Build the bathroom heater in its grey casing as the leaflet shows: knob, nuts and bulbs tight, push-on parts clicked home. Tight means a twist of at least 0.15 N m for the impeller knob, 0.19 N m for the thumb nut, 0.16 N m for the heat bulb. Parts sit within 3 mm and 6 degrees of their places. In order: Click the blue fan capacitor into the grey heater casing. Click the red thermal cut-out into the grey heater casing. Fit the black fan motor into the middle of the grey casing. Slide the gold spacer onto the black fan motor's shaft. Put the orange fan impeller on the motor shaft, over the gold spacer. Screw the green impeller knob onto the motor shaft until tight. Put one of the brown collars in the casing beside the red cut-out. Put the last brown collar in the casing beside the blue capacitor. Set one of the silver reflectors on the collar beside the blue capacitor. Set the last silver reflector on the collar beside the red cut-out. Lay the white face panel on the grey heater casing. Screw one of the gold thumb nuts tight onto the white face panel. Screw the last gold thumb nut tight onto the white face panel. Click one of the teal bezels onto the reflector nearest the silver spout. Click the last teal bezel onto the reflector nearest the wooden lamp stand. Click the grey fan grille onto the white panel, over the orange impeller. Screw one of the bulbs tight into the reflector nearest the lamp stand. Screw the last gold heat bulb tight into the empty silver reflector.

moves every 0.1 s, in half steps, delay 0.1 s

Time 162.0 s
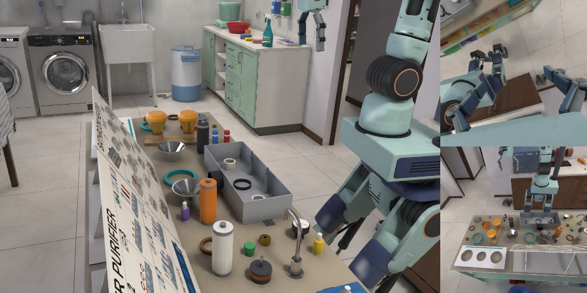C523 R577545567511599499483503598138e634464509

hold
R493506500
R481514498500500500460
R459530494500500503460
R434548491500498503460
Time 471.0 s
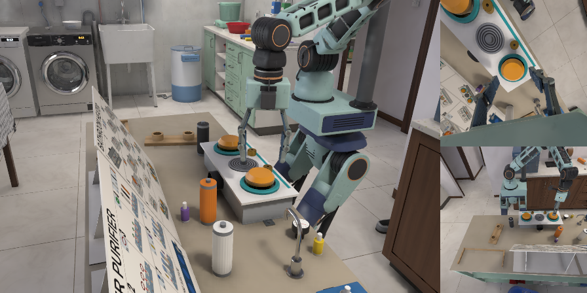C523 R530588455501600500600499494083e599496502

R526424509503500500540
R524442508501500498539
R518462506
R512478504
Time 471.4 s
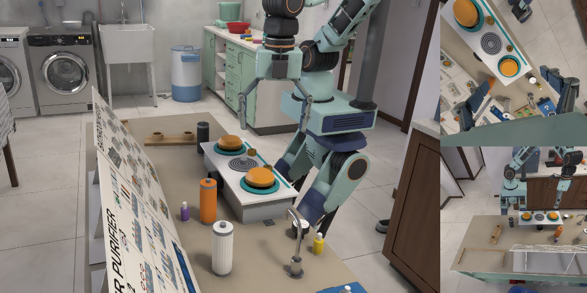C523 R535573457501600500600499494133e603488509

R506492502
hold
R500500500
hold
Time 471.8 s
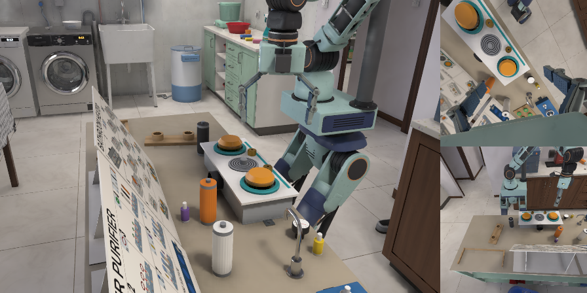C523 R536571457501600500600499494138e603487511

hold
hold
hold
hold
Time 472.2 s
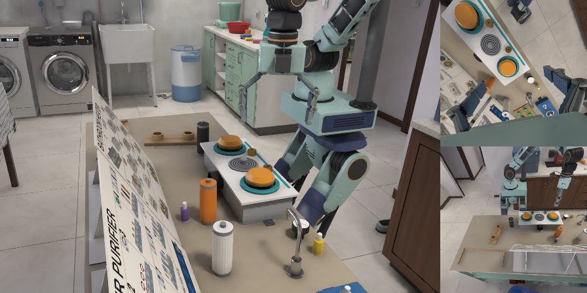C523 R536571457501600500600499494138e603487511

hold
hold
hold
hold
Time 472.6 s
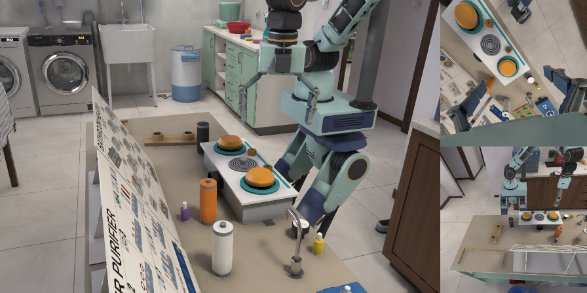C523 R536571457501600500600499494138e603487511

done
